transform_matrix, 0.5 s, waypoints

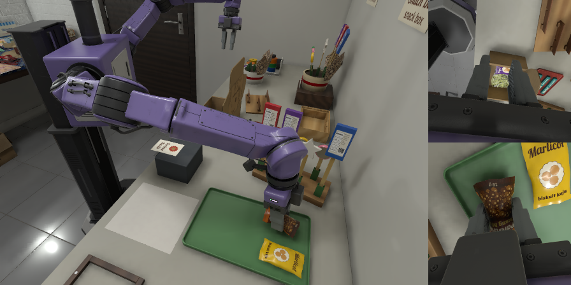R 614 -540 37, 14 -11 -98, -59 -81 0, 35. L 553 221 260, -8 -17 -98, 92 -40 0, 28. Base. Camera 417 -868 523, 6 80 -60, 100 -6 2
right matrix: 0.794 -0.592 0.140 0.614 -0.583 -0.806 -0.105 -0.540 0.175 0.002 -0.985 0.037; gripper: 0.035
left matrix: 0.389 0.918 -0.078 0.553 0.902 -0.397 -0.173 0.221 -0.189 -0.003 -0.982 0.260; gripper: 0.028
base: 0.000 0.000 0.000

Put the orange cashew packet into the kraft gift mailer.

right matrix: 0.796 -0.589 0.140 0.561 -0.580 -0.808 -0.105 -0.474 0.175 0.003 -0.985 0.131
left matrix: 0.403 0.912 -0.081 0.553 0.895 -0.411 -0.172 0.222 -0.190 -0.003 -0.982 0.261
base: 0.000 0.000 0.001
